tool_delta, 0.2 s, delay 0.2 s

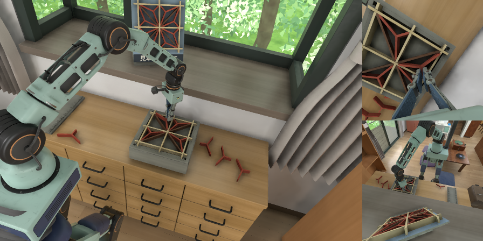R 38 816 867, -1 100 1, -51 -1 86, 5. Base. Camera 934, 8 69 72, 99 -12 0

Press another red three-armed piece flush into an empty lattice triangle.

R500500500500500500515 B500500500
